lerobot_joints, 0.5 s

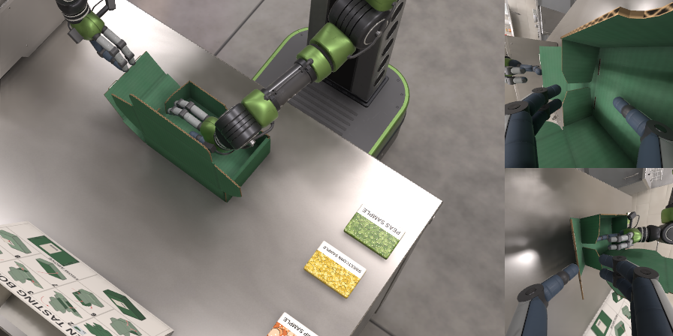R joints 17 20 83 12 -106 -102, 571 -237 129, 3 79 -62, 2 62 79, 29, tips 0 -24 145, 12 23 146, -12 23 146. L joints -13 23 63 20 -82 -82, 581 -56 53, -3 -86 -50, 3 50 -86, 75, tips 0 44 146, 12 -48 147, -12 -47 147. Torso joints 780. Base. Camera 1179 577 1752, -32 -24 -92, -58 81 -1
{"right_j1.pos": 16.8, "right_j2.pos": 20.1, "right_j3.pos": 82.7, "right_j4.pos": 11.8, "right_j5.pos": -105.5, "right_j6.pos": -101.7, "right_grip.pos": 23, "right_thumb_x.pos": 0.0, "right_thumb_y.pos": -23.6, "right_thumb_z.pos": 145.3, "right_index_x.pos": 11.5, "right_index_y.pos": 22.8, "right_index_z.pos": 146.4, "right_middle_x.pos": -11.5, "right_middle_y.pos": 22.8, "right_middle_z.pos": 146.4, "left_j1.pos": -13.2, "left_j2.pos": 22.9, "left_j3.pos": 62.5, "left_j4.pos": 19.6, "left_j5.pos": -81.6, "left_j6.pos": -81.6, "left_grip.pos": 59, "left_thumb_x.pos": 0.0, "left_thumb_y.pos": 44.5, "left_thumb_z.pos": 145.5, "left_index_x.pos": 11.5, "left_index_y.pos": -47.9, "left_index_z.pos": 146.8, "left_middle_x.pos": -11.5, "left_middle_y.pos": -47.3, "left_middle_z.pos": 147.0, "t1.pos": 780.2, "forward.pos": 0.0, "left.pos": 0.0, "turn_left.pos": 0.0}

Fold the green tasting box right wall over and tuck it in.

{"right_j1.pos": 16.6, "right_j2.pos": 20.9, "right_j3.pos": 81.6, "right_j4.pos": 11.8, "right_j5.pos": -105.3, "right_j6.pos": -101.4, "right_grip.pos": 23, "right_thumb_x.pos": 0.0, "right_thumb_y.pos": -23.2, "right_thumb_z.pos": 144.7, "right_index_x.pos": 11.5, "right_index_y.pos": 23.1, "right_index_z.pos": 146.5, "right_middle_x.pos": -11.5, "right_middle_y.pos": 23.1, "right_middle_z.pos": 146.5, "left_j1.pos": -12.6, "left_j2.pos": 24.1, "left_j3.pos": 57.9, "left_j4.pos": 20.2, "left_j5.pos": -78.9, "left_j6.pos": -83.2, "left_grip.pos": 84, "left_thumb_x.pos": 0.0, "left_thumb_y.pos": 76.4, "left_thumb_z.pos": 140.0, "left_index_x.pos": 11.5, "left_index_y.pos": -48.3, "left_index_z.pos": 146.8, "left_middle_x.pos": -11.5, "left_middle_y.pos": -47.7, "left_middle_z.pos": 147.0, "t1.pos": 779.0, "forward.pos": 0.0, "left.pos": 0.0, "turn_left.pos": 0.0}
